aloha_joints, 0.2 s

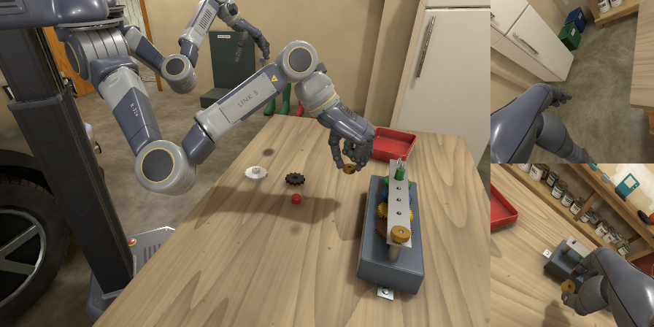R joints 66 58 -54 88 26 -88 36, 528 -492 94, 2 -2 -100, 75 -66 3, 9, tips 15 31 124, 15 65 125, 7 45 63, -10 43 57, -22 42 52. L joints -47 69 51 99 -49 -98 -28, 541 133 187, 0 0 -100, -100 0 0, 96, tips 15 12 123, 21 -106 124, 4 -106 125, -13 -107 122, -28 -104 102. Torso joints 536. Base. Camera 174 -912 429, 25 81 -53, 95 -32 -5
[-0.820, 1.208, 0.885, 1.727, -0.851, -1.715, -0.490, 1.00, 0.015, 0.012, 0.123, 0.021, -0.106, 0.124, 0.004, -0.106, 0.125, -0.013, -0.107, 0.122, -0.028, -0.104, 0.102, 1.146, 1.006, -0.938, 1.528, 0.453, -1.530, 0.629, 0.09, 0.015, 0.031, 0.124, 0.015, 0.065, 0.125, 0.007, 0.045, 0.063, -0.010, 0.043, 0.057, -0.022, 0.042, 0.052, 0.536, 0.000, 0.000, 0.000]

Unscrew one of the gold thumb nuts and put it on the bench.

[-0.820, 1.209, 0.884, 1.726, -0.852, -1.715, -0.490, 1.00, 0.015, 0.012, 0.123, 0.021, -0.106, 0.124, 0.004, -0.106, 0.125, -0.013, -0.107, 0.122, -0.028, -0.104, 0.102, 1.220, 0.886, -1.020, 1.596, 0.387, -1.484, 0.659, 0.00, 0.016, 0.044, 0.120, 0.018, 0.052, 0.121, 0.007, 0.045, 0.063, -0.011, 0.043, 0.056, -0.021, 0.041, 0.051, 0.535, 0.000, 0.000, 0.000]
